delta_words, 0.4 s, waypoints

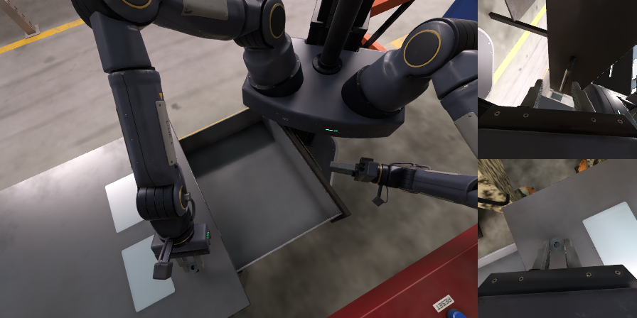R -146 567 -18, 6 87 -50, -99 0 -12, 24. L 276 721 282, -93 22 30, -27 -96 -13, 50. Camera 761, -6 91 41, 100 7 0

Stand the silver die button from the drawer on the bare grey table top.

R left 3 down 17 near 1 tipaway 0 close 24 L tipaway 0
